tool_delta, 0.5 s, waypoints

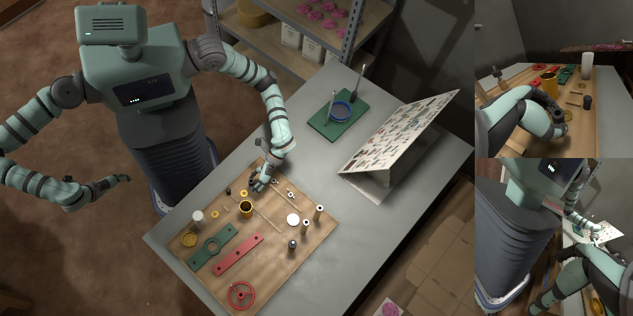R -503 1269 545, -8 96 26, 86 -7 51, 81, tips 13 -10 103, 18 89 104, 3 90 105. L -27 1388 596, -61 79 1, 1 0 100, 28, tips 13 -21 104, 17 -61 105, 3 -62 105. Base. Camera 1447, -5 89 45, 100 6 0

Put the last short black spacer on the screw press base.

R500500500 L500500500500500500495t500499500i500504500m500505500 B500500500
